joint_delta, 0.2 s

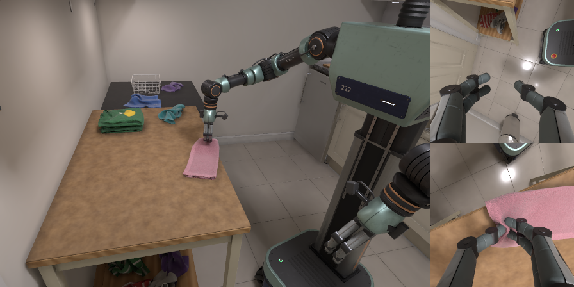R joints -11 61 95 64 -78 -51, 395 -501 56, 5 7 -100, 57 82 9, 0, tips 0 -3 143, 12 11 146, -12 13 146. L joints 10 20 123 34 -112 17, 469 247 182, 27 -21 -94, -96 0 -27, 40, tips 0 29 145, 12 -28 147, -12 -28 147. Torso joints 741. Base. Camera 898 412 632, -44 -74 -50, -87 48 5

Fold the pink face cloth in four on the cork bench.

R503503507502494507500t500520487i500481491m500480491 L500500500500500500501t500500500i500500500m500499500 B500500500
